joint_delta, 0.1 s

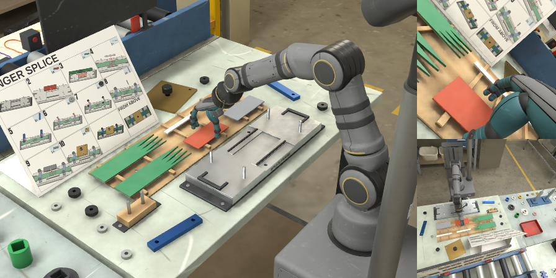R joints 6 18 -1 106 13 20 -18, 553 -34 28, 0 0 -100, 100 0 0, 66, tips 13 0 105, 20 79 106, 5 78 105. Torso joints 427. Base. Camera -328 978 953, 53 -62 -58, -77 -64 -2

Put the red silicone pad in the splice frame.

R506513507506507480491492t500505500i500496500m500495500 B500500500
